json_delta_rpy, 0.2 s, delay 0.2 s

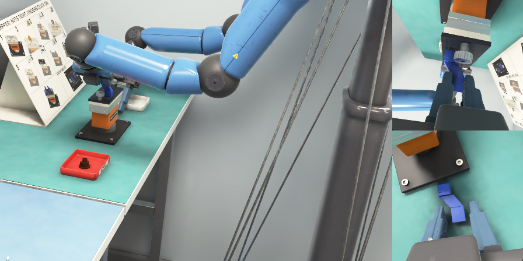R 574 -142 880, 10 56 -82, 98 -17 0, 34. L 559 34 1023, -1 -79 -62, 100 -1 -1, 17. Base. Camera 120 1462 1541, 11 -91 -39, -98 -17 12

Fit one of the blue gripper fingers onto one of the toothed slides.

{"right": {"position": {"x": -0.1, "y": -0.3, "z": -0.2}, "grip": 0.00}, "left": {"position": {"x": -0.1, "y": 0.4, "z": -0.2}, "rotation": {"roll": 0.1, "pitch": 0.0, "yaw": 0.0}, "grip": 0.32}}
